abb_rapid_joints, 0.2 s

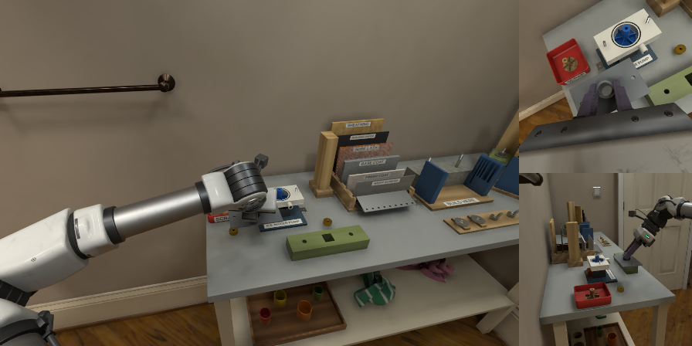R joints -38 99 78 129 110 74 -64, 681 -243 927, 53 -33 -78, -53 -85 0, 28. Torso joints 526. Camera 250 -40 1339, 75 -38 -54, -45 -89 0
MoveAbsJ [-38.0,99.5,78.4,128.6,109.9,74.1,-64.2], vmax, fine, tool0;
g_MoveTo 27.8;
Set_torso [525.8];

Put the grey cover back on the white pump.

MoveAbsJ [-29.4,100.9,79.5,119.3,109.9,74.2,-63.4], vmax, fine, tool0;
g_MoveTo 0.4;
